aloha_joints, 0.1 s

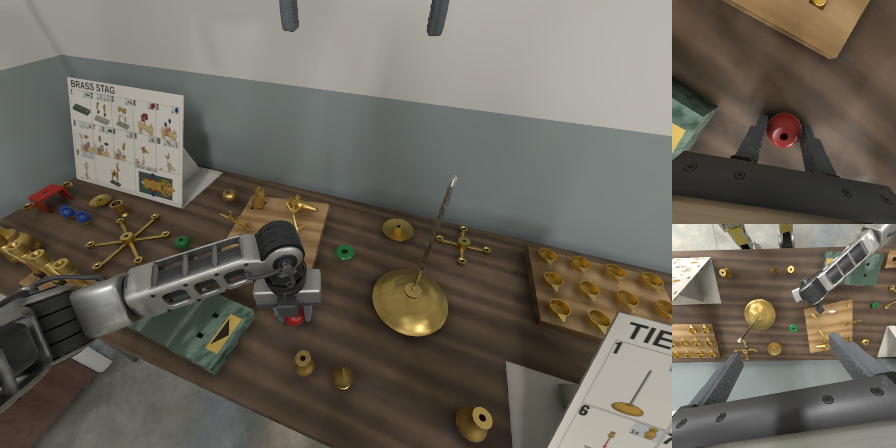R joints 144 -2 -116 62 -32 98 -125, 403 30 494, 0 0 -100, 0 100 0, 110. L joints 38 34 -64 107 -131 95 72, 367 129 15, 0 0 -100, 19 -98 0, 41. Torso joints 458. Base. Head 8 45. Camera 121 11 533, 70 10 -71, 14 -99 0
[0.666, 0.593, -1.109, 1.866, -2.290, 1.651, 1.253, 0.37, 2.517, -0.028, -2.019, 1.086, -0.550, 1.704, -2.184, 1.00, 0.458, 0.000, 0.000, 0.000, 0.139, 0.787]

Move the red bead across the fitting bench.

[0.665, 0.594, -1.110, 1.869, -2.291, 1.651, 1.255, 0.58, 2.554, -0.016, -1.995, 1.100, -0.533, 1.733, -2.162, 1.00, 0.458, 0.000, 0.000, 0.000, 0.140, 0.787]
